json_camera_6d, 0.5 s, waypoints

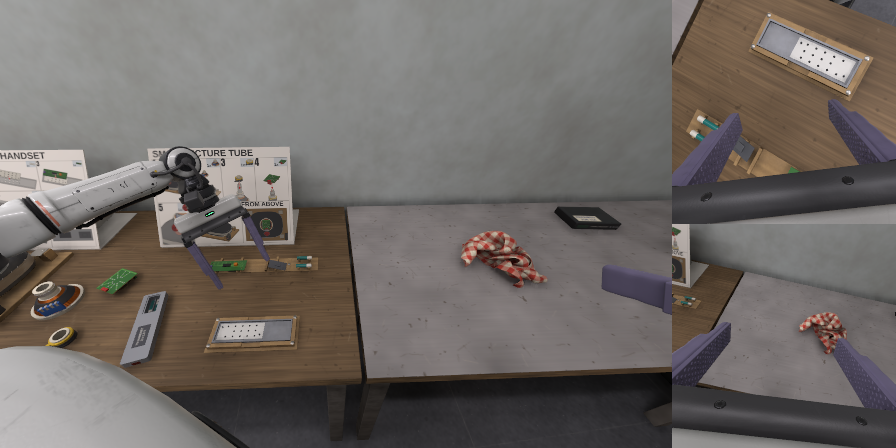R 327 45 226, -10 -10 99, 99 -9 9, 128. L -222 106 580, 33 86 38, -78 48 -40, 107. Base. Head 27 39. Camera 548, 0 -78 -63
{"right": {"position": [0.327, 0.045, 0.226], "rotation": [-0.078, -0.991, -0.113, 0.992, -0.088, 0.087], "gripper": 0.128}, "left": {"position": [-0.222, 0.106, 0.580], "rotation": [0.531, 0.165, -0.831, -0.781, 0.477, -0.404], "gripper": 0.107}, "base": [0.000, 0.000, 0.000], "head": [0.471, 0.681]}

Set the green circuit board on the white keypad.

{"right": {"position": [0.327, 0.045, 0.226], "rotation": [-0.078, -0.991, -0.112, 0.992, -0.088, 0.087], "gripper": 0.128}, "left": {"position": [-0.277, 0.070, 0.633], "rotation": [0.709, -0.306, -0.635, -0.307, 0.676, -0.670], "gripper": 0.107}, "base": [0.000, 0.000, 0.000], "head": [0.473, 0.680]}
